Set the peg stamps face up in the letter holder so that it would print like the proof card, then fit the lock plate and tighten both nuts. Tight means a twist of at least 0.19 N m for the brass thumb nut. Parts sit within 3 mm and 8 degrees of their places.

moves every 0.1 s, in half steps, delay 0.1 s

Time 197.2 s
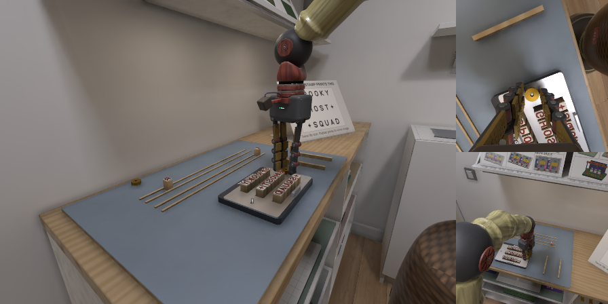C517 R536549381500600500577500437028e601420325

R504498500500422500500
R504496500500482500500
R502496498500540500500
R502496498500586500500
R502496498502608500500
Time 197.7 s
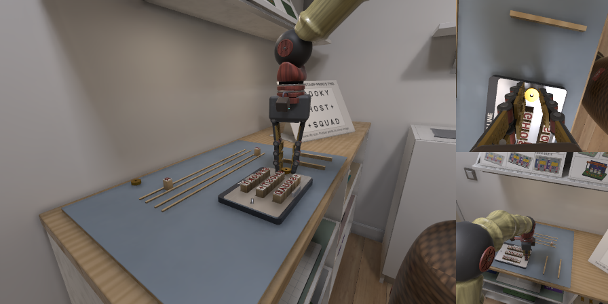C517 R537549382500600500585500447024e601420325

R502496498502618500500
R502496500500618502500
R502496500500620502500
R502496500502616502510
R500496500502602500504
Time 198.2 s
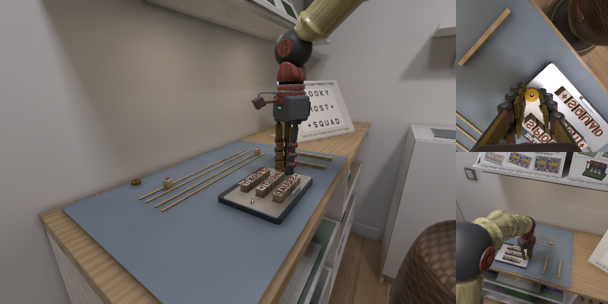C517 R537549381500600500489500401023e601420325

R502496500502578500500
R502496500500520500500
R502496500500460500500
R502498500500414500500
R502496500500392500500
